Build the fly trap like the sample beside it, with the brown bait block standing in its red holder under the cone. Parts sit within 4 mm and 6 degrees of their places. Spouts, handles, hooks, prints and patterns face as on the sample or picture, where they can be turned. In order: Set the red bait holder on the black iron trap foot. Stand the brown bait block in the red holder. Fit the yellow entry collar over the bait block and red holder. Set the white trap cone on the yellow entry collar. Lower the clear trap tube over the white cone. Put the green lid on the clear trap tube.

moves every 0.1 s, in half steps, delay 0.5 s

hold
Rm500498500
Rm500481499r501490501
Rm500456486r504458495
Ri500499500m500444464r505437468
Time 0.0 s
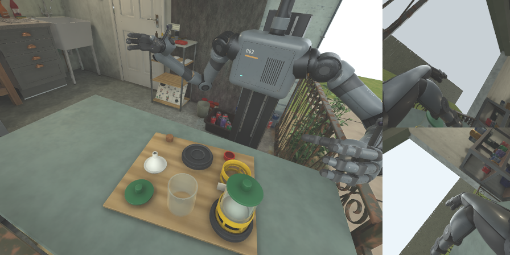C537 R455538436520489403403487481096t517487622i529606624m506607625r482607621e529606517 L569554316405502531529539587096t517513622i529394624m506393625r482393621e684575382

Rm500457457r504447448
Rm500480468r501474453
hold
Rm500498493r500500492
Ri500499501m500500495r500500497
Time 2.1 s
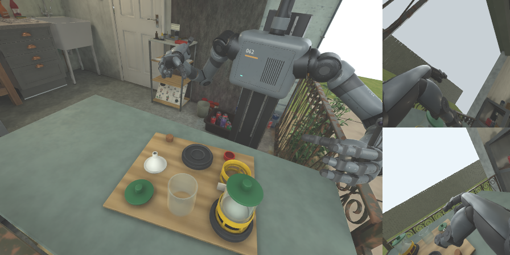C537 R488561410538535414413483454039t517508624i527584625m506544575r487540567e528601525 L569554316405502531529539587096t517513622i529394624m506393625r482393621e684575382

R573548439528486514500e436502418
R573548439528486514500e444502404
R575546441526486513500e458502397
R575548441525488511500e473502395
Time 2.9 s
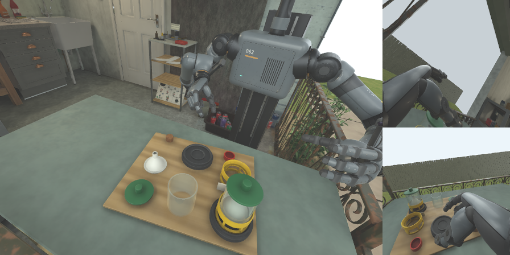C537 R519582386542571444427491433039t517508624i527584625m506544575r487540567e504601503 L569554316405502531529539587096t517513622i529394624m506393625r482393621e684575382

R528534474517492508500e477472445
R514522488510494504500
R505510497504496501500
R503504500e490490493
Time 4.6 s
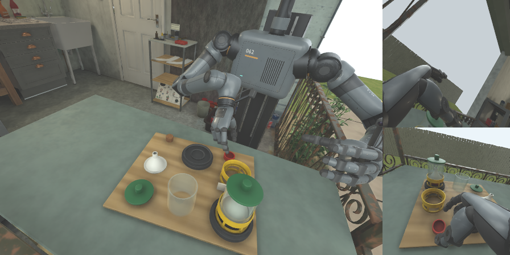C537 R543603368536591478439505421039t517508624i527584625m506544575r487540567e494594468 L569554316405502531529539587096t517513622i529394624m506393625r482393621e684575382

R501506499t500510500i499488500e507506504
Rt500510500i499488500
Rt500508500i499488500
Rt500508500
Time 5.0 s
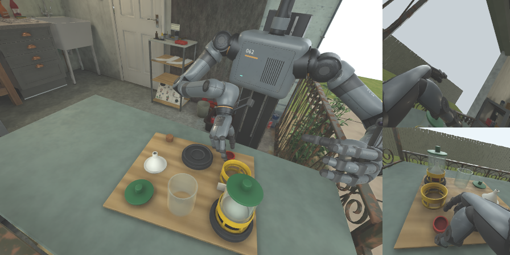C537 R543612366536591478439505421039t517508624i527584625m506544575r487540567e495595469 L569554316405502531529539587096t517513622i529394624m506393625r482393621e684575382

Rt500499499i500497499
Rt501503499i500495498m500500498r500500498
Rt501508498i499491497m500500497r500500497
hold
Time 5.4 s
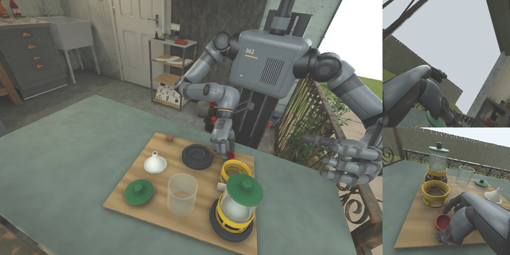C537 R544614365536591478439505421028t517515624i526575625m506544575r487540567e496596470 L569554316405502531529539587096t517513622i529394624m506393625r482393621e684575382

Rt501512498i499490498m500500497r500500497
Rm500500497r500500497
Rm500500497
R500498500i499489498m500500497r500500497
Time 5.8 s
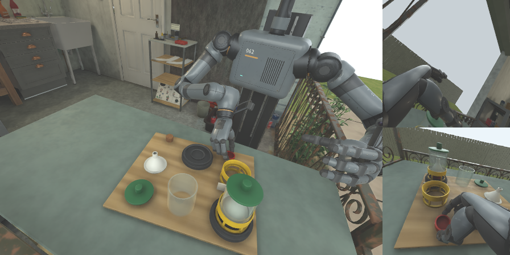C537 R543614365536591478439505421024t516516624i526570625m506544575r487540567e496596470 L569554316405502531529539587096t517513622i529394624m506393625r482393621e684575382

R499488501499504499500
R496476502499508499500m500500497r500500497
R484468499500516500500e488486484
R469466499500524500500t503510499i499489497m500500497r500501498e473472479
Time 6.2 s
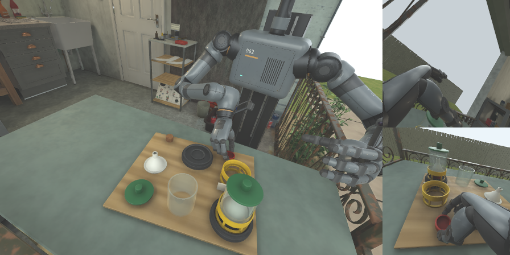C537 R543614365536591478439505421022t516518623i526570625m506544571r487540563e496596470 L569554316405502531529539587096t517513622i529394624m506393625r482393621e684575382

R442472496501530499500e454452485
R416478495501532499500e443438495
R401486494501532501500m500501498r500501499e455452508
R402494492501530501500e474474514
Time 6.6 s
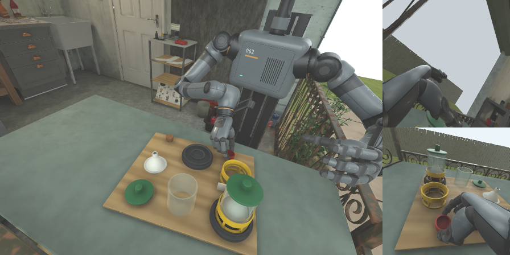C537 R543612366536590477437505422022t516518623i526570625m506544568r487540560e496596469 L569554316405502531529539587096t517513622i529394624m506393625r482393621e684575382

R425502494500528500500e482478508
R452508497500526500500e484478499
R474512499500518500500e488480495
R493512499500510500500e491486495
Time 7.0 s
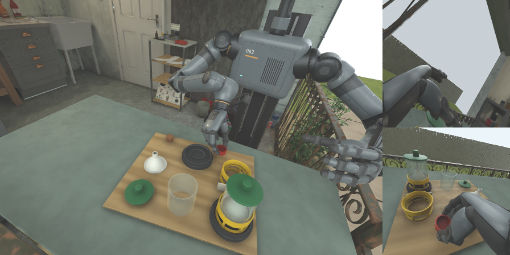C537 R531606364531590470422506437023t517517623i526569625m506544565r487541558e487587467 L569554316405502531529539587096t517513622i529394624m506393625r482393621e684575382

R500508500e493486496
Re493488496
R500502500
hold
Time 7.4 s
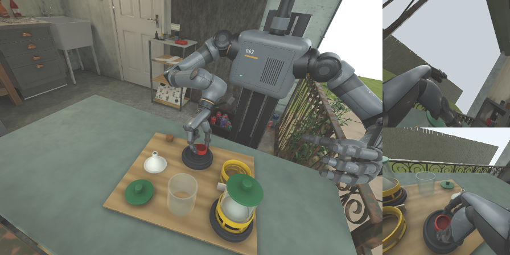C537 R514606363524590464411506455023t517517623i526569625m506545563r487542557e482581468 L569554316405502531529539587096t517513622i529394624m506393625r482393621e684575382

hold
hold
R499500501501502501500
R500504503
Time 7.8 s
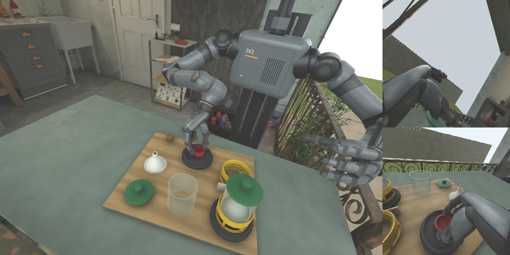C537 R513607363522590463409506459023t517517623i526569625m506545563r487542557e480578468 L569554316405502531529539587096t517513622i529394624m506393625r482393621e684575382

R500506503
R500506503
R499506501
R500508500
R500506500
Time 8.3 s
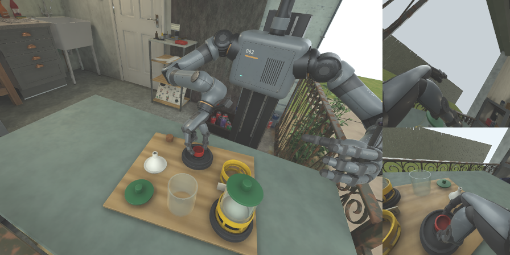C537 R513608363522591464409506460023t517517623i526569625m506545563r487542557e480578467 L569554316405502531529539587096t517513622i529394624m506393625r482393621e684575382

hold
hold
R500502500t501508499i499492498r500501500
Rt501503500i500497500
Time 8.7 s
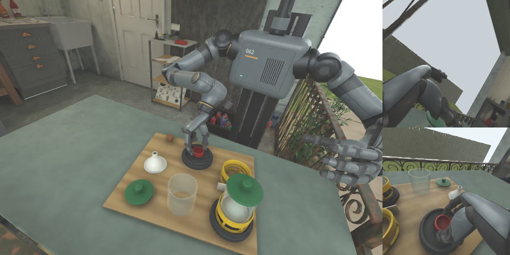C537 R513609364522591464409506460023t517517623i526569625m506545563r487542557e480578468 L569554316405502531529539587096t517513622i529394624m506393625r482393621e684575382

Rt500499500i500501500r500499500
Rt500499500r500499500
Rt500498500i500502500
Rt500498500i500502500
R500498500t500494500i501507500m500500502r500500502
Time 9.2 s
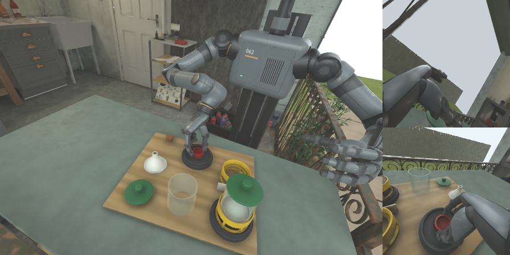C537 R513610363522591464409506460023t517517623i526569625m506545563r487542557e481579468 L569554316405502531529539587096t517513622i529394624m506393625r482393621e684575382

R500492500t500492500i501512500m500499506r500499505
R500482500t500495500i501510500m500500506r500498506
R499474501t500499500m500500506r500499506
R495472506500510500500m500500506r500500505
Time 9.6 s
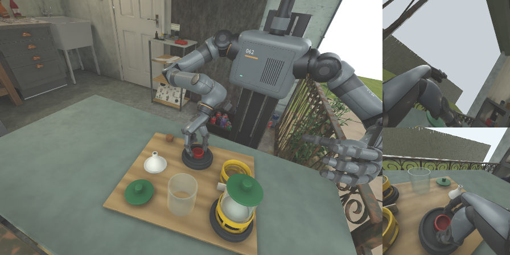C537 R513610363522591464409506460026t517515624i526571625m506545563r487542557e481579468 L569554316405502531529539587096t517513622i529394624m506393625r482393621e684575382

R487476515500520500500t500505500i500497500m500499506r500500504e490480493
R469482534500526500500i500498500r500500502e477460511
R449486554501530499500t501507500i500494500m500499500r500500499e465446533
R434494567501530499500t500502500i500498500m500500501r500500501e465444554
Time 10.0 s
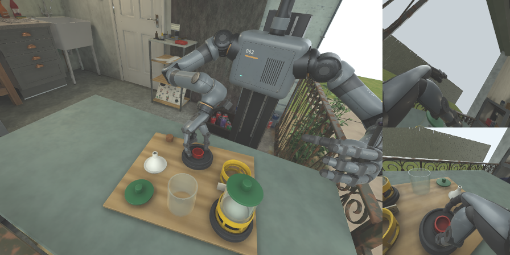C537 R513608363522591464409506460038t516509624i527581625m506544568r487541561e480578467 L569554316405502531529539587096t517513622i529394624m506393625r482393621e684575382

R427500572500526500500t500502500i499496500m500500499r500501500e474458571
R427504572500526500500t500499500i500500499m500501501r500500501e486472576
R433508566503528500500e492480566
R450512547503528500500i500501500
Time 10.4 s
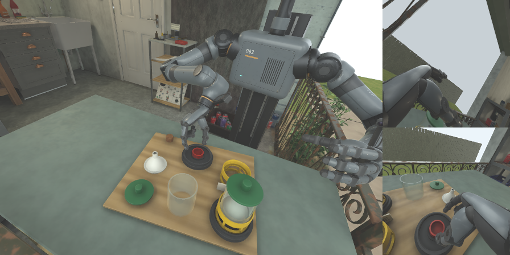C537 R509603367517591461404506472034t517512624i527581625m506544575r487540566e477573468 L569554315405502531529539587096t517513622i529394624m506393625r482393621e684575382

R467514524500526500500
R485514508500518500500
R496512499501510501500
R500508497
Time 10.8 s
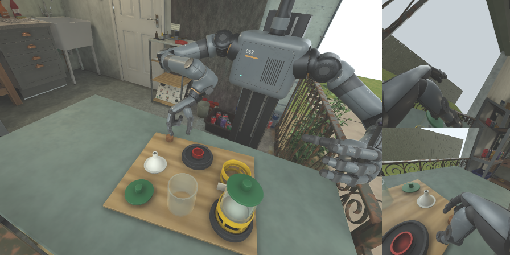C537 R494603382509590458400506492029t517515624i526577625m506544574r487541566e472564482 L569554316405502531529539587096t517513622i529394624m506393625r482393621e684575382

hold
R500500500
R500500500
hold
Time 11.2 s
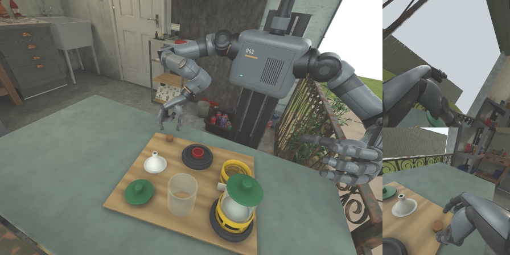C537 R486606389502591458401507510031t517514624i526578625m506544575r487540567e472563487 L569554316405502531529539587096t517513622i529394624m506393625r482393621e684575382

hold
R501512496499502499500
R501522490
R499526489
R498524490t500503500i500497500
R500514494t500509500i499492500
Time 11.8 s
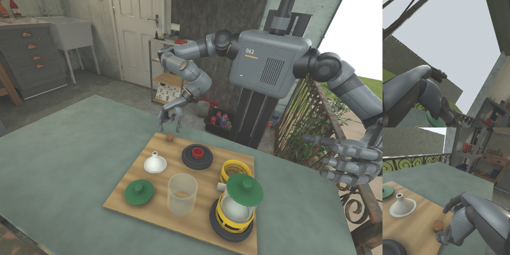C537 R486607388500591458401506512031t517514624i526578625m506544575r487540567e472564486 L569554316405502531529539587096t517513622i529394624m506393625r482393621e684575382

R500506497t500512500i499488500
Rt500511500i499488500
Rt500510500i499487500
Rt500505500i500498500
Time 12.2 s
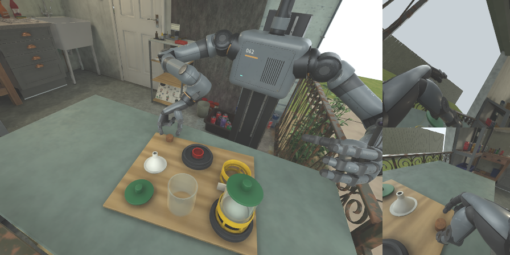C537 R486610387501591458401507513031t517514624i526578625m506544575r487540567e473566484 L569554316405502531529539587096t517513622i529394624m506393625r482393621e684575382

Rt501503499i500496498m500500499r500500499
Rt501507498i499492497m500500497r500500497
Rt501509497i499488496
Ri499490497m500500497r500500497
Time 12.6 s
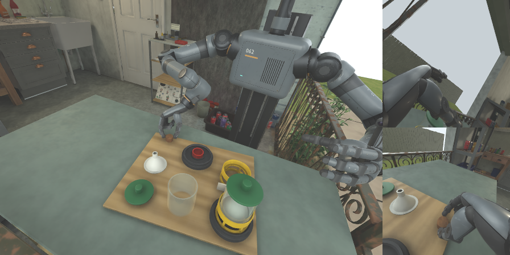C537 R486613386501591457401507513015t517524624i525568625m506544575r487540567e473567484 L569554316405502531529539587096t517513622i529394624m506393625r482393621e684575382

Rt502511498i499488497m500500497r500500497
Rt502511498m500500497r500500497
Rm500500497r500500497
R500498500
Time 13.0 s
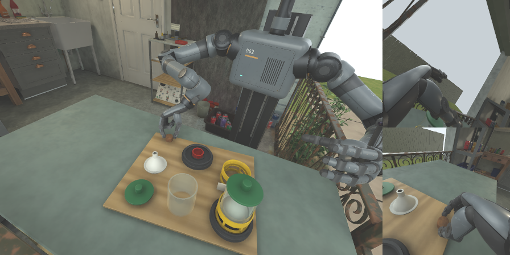C537 R486612386501591457401507513014t517525624i525566625m506544574r487540566e473567484 L569554316405502531529539587096t517513622i529394624m506393625r482393621e684575382

R501488499500498500500m500500497r500500497
R507476495500496500500
R525468482500492500500e494482473
R545468465500488500500m500500497r500501499e494480449
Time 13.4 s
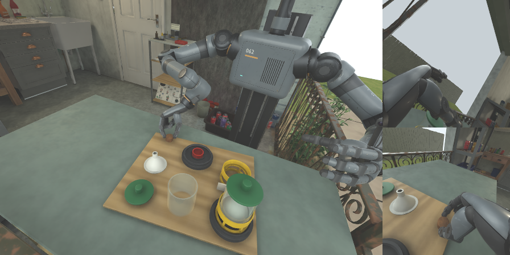C537 R486613386501591458401507513013t516525624i525565625m506544570r487540562e473567484 L569554316405502531529539587096t517513622i529394624m506393625r482393621e684575382

R560472451500490500500e496474427
R568474445501492499500e499462411
R572474444500490500500t503511498m500501499r500501499e506452406
R572480447500490500500e514454410
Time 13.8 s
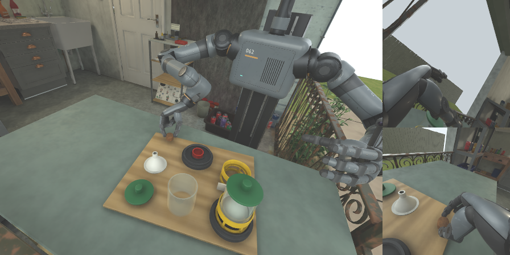C537 R486611386501591458401507512013t516525624i525565625m506544567r487540559e473566483 L569554316405502531529539587096t517513622i529394624m506393625r482393621e684575382

R564488453500490500500e519472425
R552496460500490500500e518484444
R531504474500490500500e511486467
R512510489e502488489
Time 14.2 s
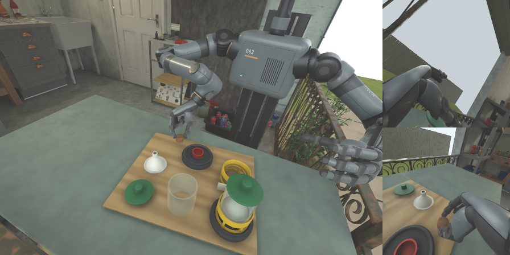C537 R499604376505591458400507504013t516525624i525565625m506544564r487541558e472560468 L569554316405502531529539587096t517513622i529394624m506393625r482393621e684575382

R503508500e499492499
R501504501499498499500
hold
hold
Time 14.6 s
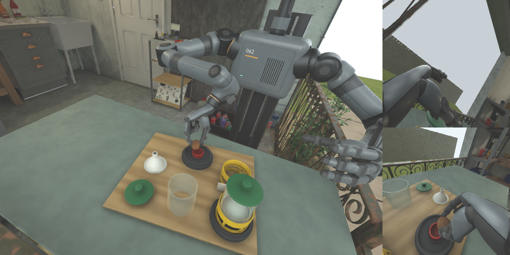C537 R513601365507591458400507497014t516525624i525565625m506545564r487542557e475553452 L569554316405502531529539587096t517513622i529394624m506393625r482393621e684575382

hold
R500502500
R500508500
R501512501
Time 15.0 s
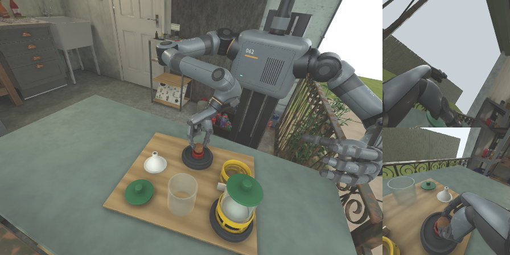C537 R514603364509591458400507494014t516525624i525565625m506545564r487542557e476551450 L569554316405502531529539587096t517513622i529394624m506393625r482393621e684575382

R501512501
R500510500
R500510500
R500510500
R500510500t504512497r500501500
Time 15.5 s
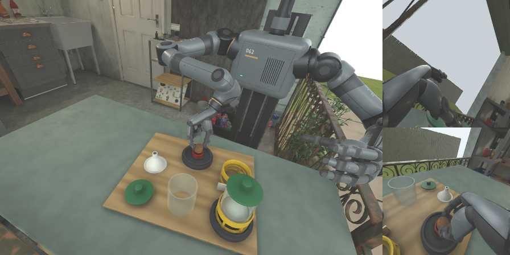C537 R514603364509590458400507494014t516525624i525565625m506545564r487542557e476552450 L569554316405502531529539587096t517513622i529394624m506393625r482393621e684575382

R500508500
hold
hold
Rt501506499i499494499
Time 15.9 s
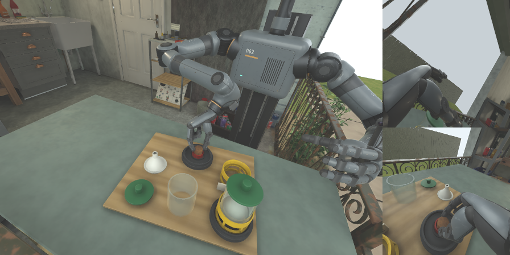C537 R514606364509590458400507494014t516525624i525565625m506545564r487542557e476553450 L569554316405502531529539587096t517513622i529394624m506393625r482393621e684575382

R500500500t499500500i500499500
Rt500499500i500501500
Rt500498500i500501500
Rt500498500i500502500
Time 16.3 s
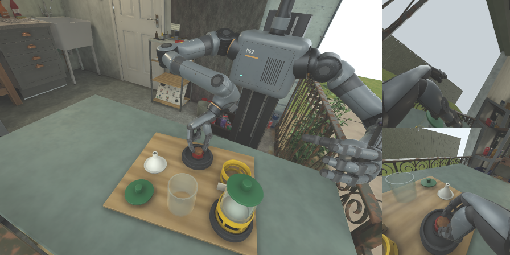C537 R514607364509590458400507494014t517525624i525565625m506545564r486543557e476553450 L569554316405502531529539587096t517513622i529394624m506393625r482393621e684575382

Rt500498500i500503500
R500498500t500493500i501509500m500499504r500498504
R500494500t500488500i501514500m500498507r500499505
R500484500t500484500i501517500m500498507r500499505
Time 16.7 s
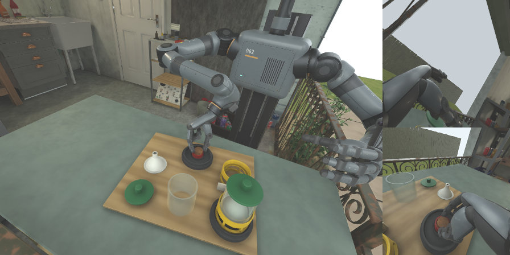C537 R514607364509590458400507494016t517523624i525566626m506545564r486543557e476553450 L569554316405502531529539587096t517513622i529394624m506393625r482393621e684575382

R503476500501498501500t500482500i502517500m500500507r500499505
R514470491501490501500t500482500i502517500r500499505
R532468480503484503500t500483498i501517499r500499504
R556472464503482503500t500490499m500500502
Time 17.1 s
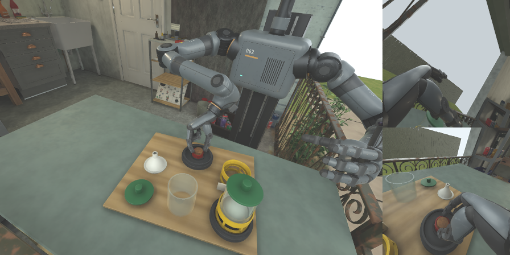C537 R514607364509590458400507494019t517522624i525568625m506545564r486543557e476553450 L569554316405502531529539587096t517513622i529394624m506393625r482393621e684575382

R575478452503482503500
R583484446502482504500
R583490446500484503500e550502435
R574498454501482501500e547508448
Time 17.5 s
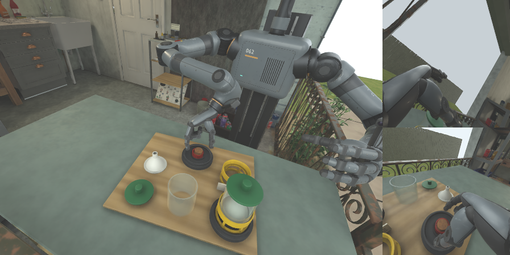C537 R516603363510591459401506490051t517500624i528591626m506544573r487541564e476551450 L569554316405502531529539587096t517513622i529394624m506393625r482393621e684575382

R559506461501482501500
R534510474500486503500
R514512488499492501500
R501510496500496500500
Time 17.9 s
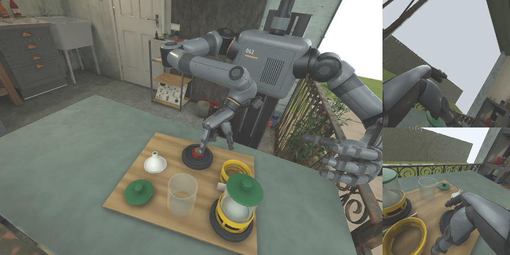C537 R528598355513592463402505479066t516490623i529603625m506544575r487540566e483549437 L569554316405502531529539587096t517513622i529394624m506393625r482393621e684575382

hold
R500502500
hold
hold
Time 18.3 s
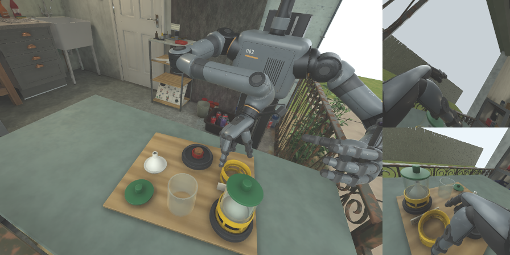C537 R543599345515593466406503466066t516490623i529603625m506544575r487540566e492550428 L569554316405502531529539587096t517513622i529394624m506393625r482393621e684575382

hold
R501508496t500498500i500501500
R501516490497500500500t500497499i500503499
R502522489
R501522490
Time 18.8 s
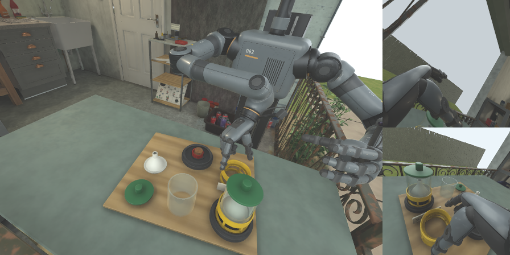C537 R544600345516593466407503464066t516490623i529603625m506544575r487540566e492550428 L569554316405502531529539587096t517513622i529394624m506393625r482393621e684575382

R502520491
R501516493t501506502i500497501
R501510496t500511501i499492501
Rt500514501i499489501
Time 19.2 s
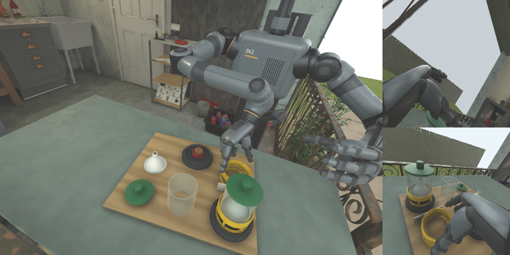C537 R544602344516592465407503464068t516488622i529603625m506544575r487540566e493551428 L569554316405502531529539587096t517513622i529394624m506393625r482393621e684575382

Rt500503500i499489500
Rt501501501i500497501m500500499
Rt501507503i499493503m500500497r500500498
Rt501515503i499492503r500500497
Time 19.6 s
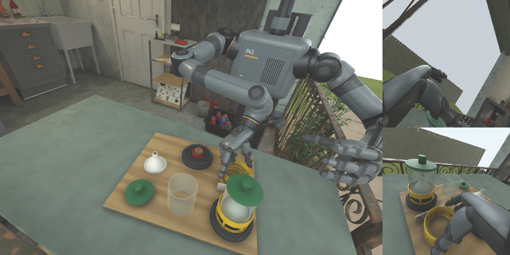C537 R544607341516592465407502464067t517490623i529604624m506544575r487540566e494553427 L569554316405502531529539587096t517513622i529394624m506393625r482393621e684575382

R500500500t501513502i499490502m500500497
Ri499488502m500500497r500500497
Rm500500497r500500497
Rm500500497
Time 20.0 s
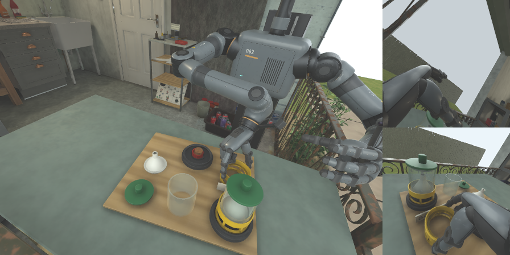C537 R544607341516592465407502464061t516493623i528598625m506544575r487540566e495553427 L569554316405502531529539587096t517513622i529394624m506393625r482393621e684575382

R500498500m500500497r500500497
R499484501
R496466504500502500500m500500497r500501497
R478450518500504500500
R458442532500506500500m500500497r500501498
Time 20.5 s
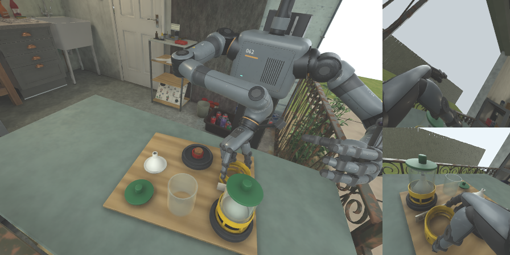C537 R544607341516592465407502464059t516496624i528599625m506544571r487540563e495553427 L569554316405502531529539587096t517513622i529394624m506393625r482393621e684575382

R436450547500506500500e447482550
R424464558501506499500
R416482564501506499500m500501499r500501499
R417494562500506500500
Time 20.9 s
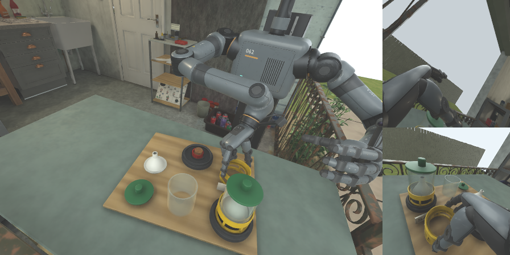C537 R544603342515592465406502465059t516496624i528599626m506544567r487541559e494551427 L569554315405502531529539587096t517513622i529394624m506393625r482393621e684575382

R429512555500506500500
R444528544501508501500
R467534524
R488528508
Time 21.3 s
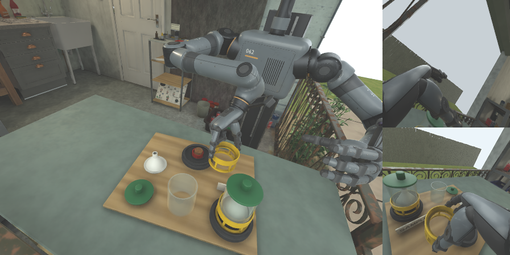C537 R532593351514592464405503469059t516496624i528599626m506544564r487542557e483547437 L569554316405502531529539587096t517513622i529394624m506393625r482393621e684575382

R500516500500502500500
R503506500
R500502500
hold
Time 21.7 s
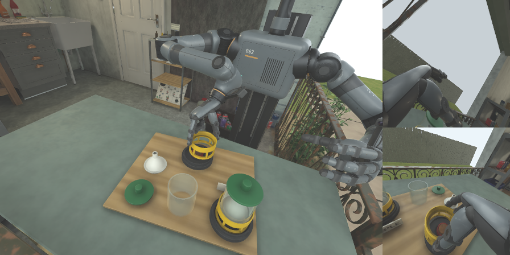C537 R516595363512592463404502473059t516496624i528599626m506545563r486542556e474546452 L569554316405502531529539587096t517513622i529394624m506393625r482393621e684575382

hold
hold
R501502501
R501506501
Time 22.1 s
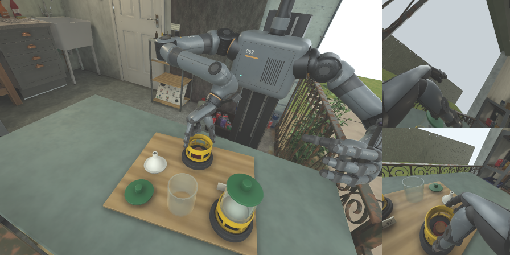C537 R514599364512592463403502475059t516496624i528599626m506545563r486542556e474547453 L569554316405502531529539587096t517513622i529394624m506393625r482393621e684575382

R501508501
R500508500
R500508500
R500508503
R500506503t503511502
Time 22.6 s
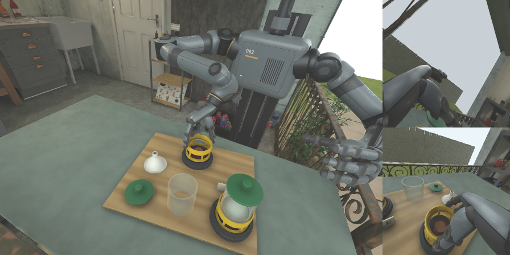C537 R514600364512592463403502475059t516496624i528599626m506545563r486542556e474547453 L569554316405502531529539587096t517513622i529394624m506393625r482393621e684575382

hold
R500500500
hold
hold
